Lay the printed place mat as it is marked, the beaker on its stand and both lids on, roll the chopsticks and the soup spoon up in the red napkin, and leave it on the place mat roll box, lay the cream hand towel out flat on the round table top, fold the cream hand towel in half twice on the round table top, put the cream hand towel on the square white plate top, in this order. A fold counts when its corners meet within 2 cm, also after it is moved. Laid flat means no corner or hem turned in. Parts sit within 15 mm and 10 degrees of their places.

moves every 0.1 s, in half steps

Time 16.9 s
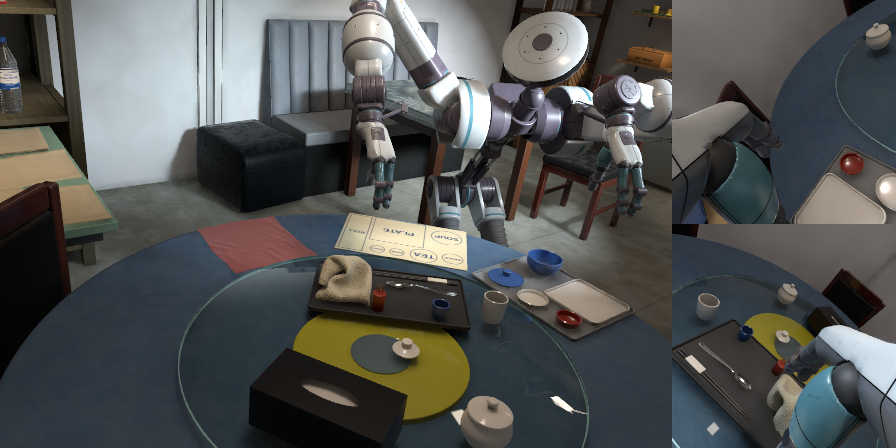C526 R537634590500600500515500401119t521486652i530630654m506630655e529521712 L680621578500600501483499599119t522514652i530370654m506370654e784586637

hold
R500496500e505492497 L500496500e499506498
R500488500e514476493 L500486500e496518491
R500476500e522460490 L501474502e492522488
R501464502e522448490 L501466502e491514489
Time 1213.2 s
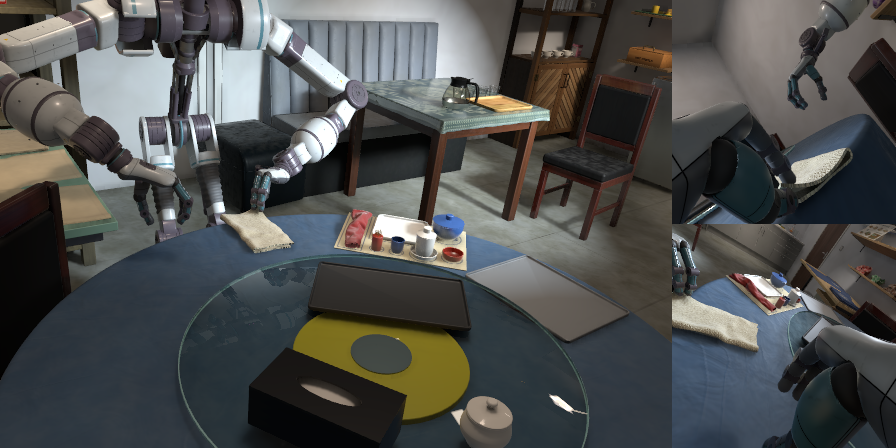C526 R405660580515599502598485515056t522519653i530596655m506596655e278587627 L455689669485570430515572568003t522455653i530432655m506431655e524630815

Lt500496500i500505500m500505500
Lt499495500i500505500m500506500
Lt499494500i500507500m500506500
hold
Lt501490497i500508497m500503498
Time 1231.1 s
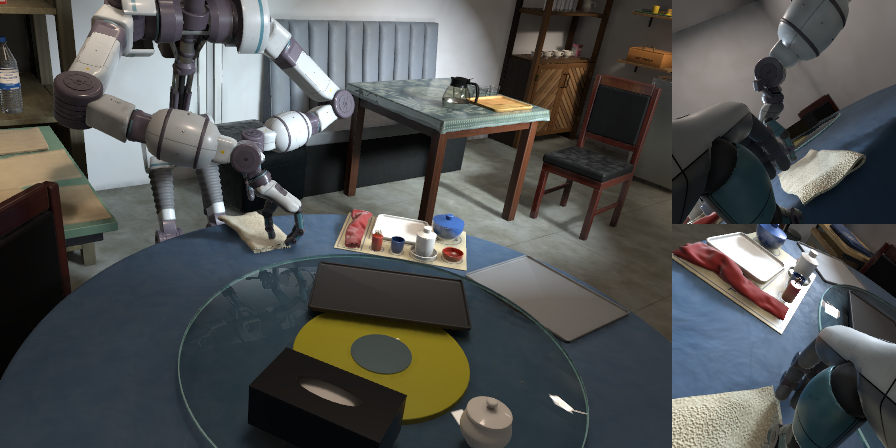C526 R477686616494600501599506484029t522533653i530583654m506583655e344601615 L448682684515573434484568571047t521475653i530408654m506408654e512641823

R499512498
R500512500
R501508502
R500504500
hold
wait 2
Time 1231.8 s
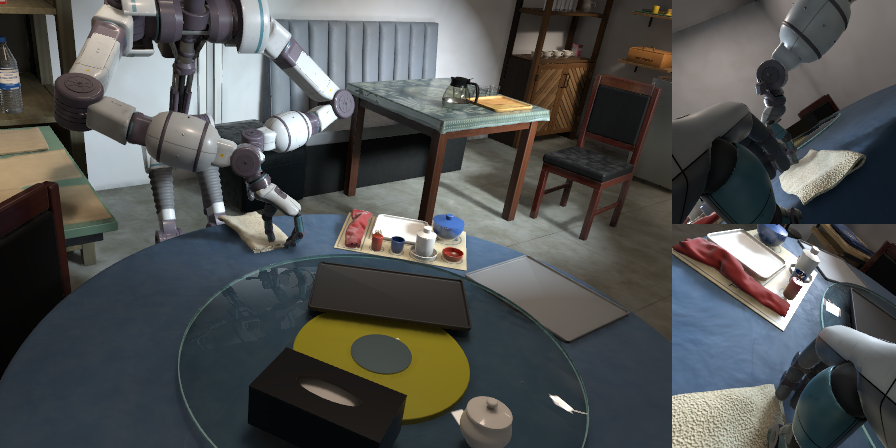C526 R477688616494600501599506484029t522533653i530583654m506583655e344602615 L448682684515573434484568571047t521475653i530408654m506408654e512641823

R500502500499500498500
R502504499
R501504497
R501504497499502498500
hold
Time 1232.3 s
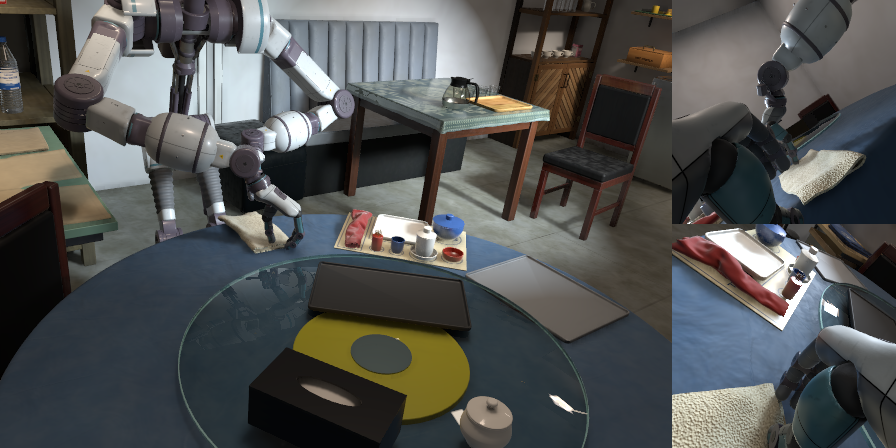C526 R477689616496600500598504483029t522533653i530583654m506583655e343603615 L448682684515573434484568571047t521475653i530408654m506408654e512641823

hold
hold
Rt500500501
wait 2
R500502500
R500504500t499500500
R500506500
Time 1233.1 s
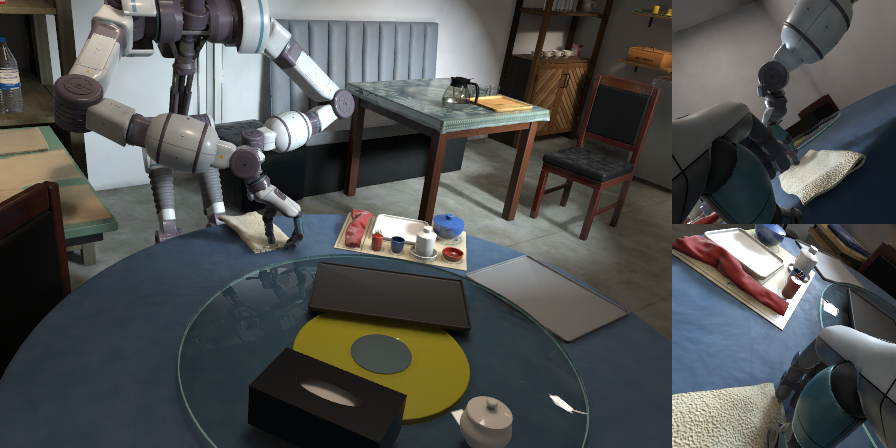C526 R477689616496600500598504483029t521533654i530583654m506583655e343603615 L448682684515573434484568571047t521475653i530408654m506408654e512641823

hold
hold
R501504497502496499500t500499500i500501501m500501500
R499502496502492499500
R498502494500490500500t500498499i500503500m500502499
R497502495500490500500i500502500m500501500
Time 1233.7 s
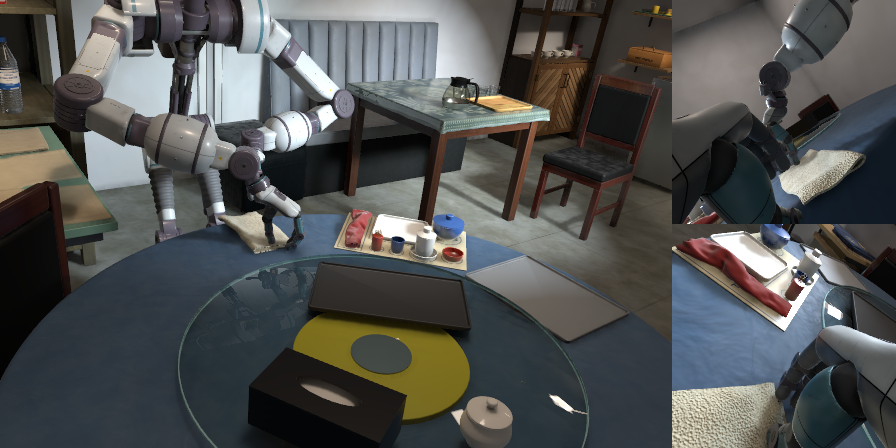C526 R477689615496600501599504488030t522533653i530583655m506584654e343603615 L448682684515573434484568571047t521475653i530408654m506408654e512641823

R498504497500490500500t499496499i500504500m500502500
R498502497500490500500t498496500
R499502498500490500500t498495500i500504500m500502500
R498502497500490500500t499495501i500505500m500502500
R498502497500490500500t499495501
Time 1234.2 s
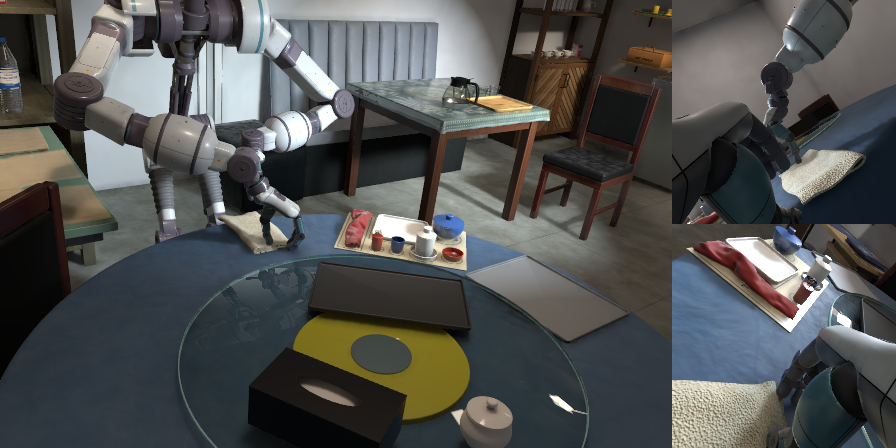C526 R476689615496600500600504495036t521529652i530586654m506586655e344602615 L448682684515573434484568571047t521475653i530408654m506408654e512641823

R498502497500492500500t499495501i500505501m500502500
R498502497500492500500
R498502497502492499500t499495500i500505500m500502500e502492499
R498502497502492499500
R498502497500492500500i500505500m500502500
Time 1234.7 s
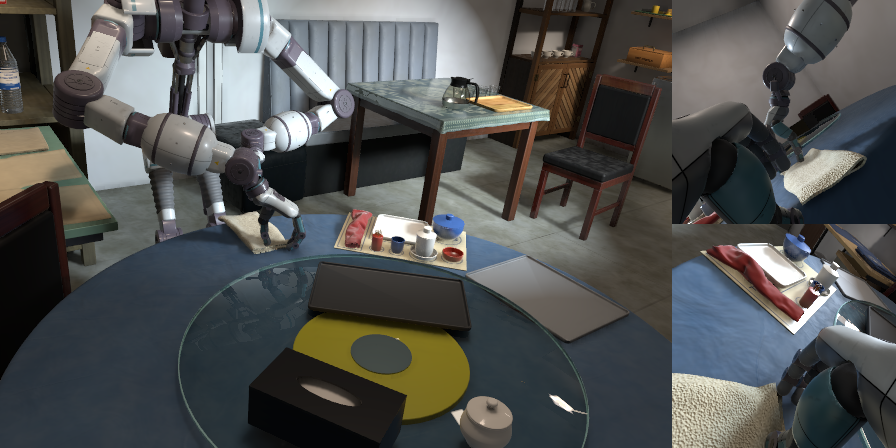C526 R476689614497600500600503504045t521524653i530592654m505589655e344600615 L448682684515573433484568571047t521475653i530408654m506408654e512641823

R497504499500494500500t500497500
R499500498500494500500
R499502498i500501501
R499502498t500502500i500499500m500499500
Rt500507499i500496499m500497499
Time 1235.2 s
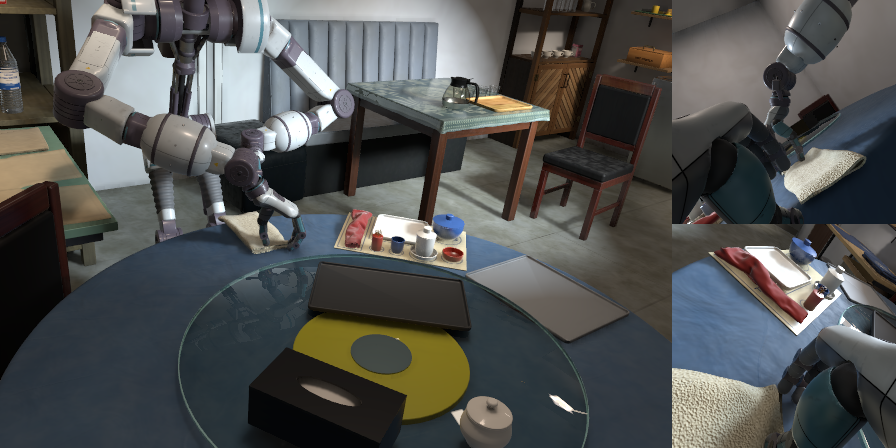C526 R476689614497600500600503508047t521524653i530593655m505591655e344601615 L448682684515573434484568571047t521475653i530408654m506408654e512641823

Rt500509499i500494499m500496499
hold
Rt500504500i500498500
Rt500501500
hold
Rt500499500
R502500499i500501500
R502498499t500499501m500500501
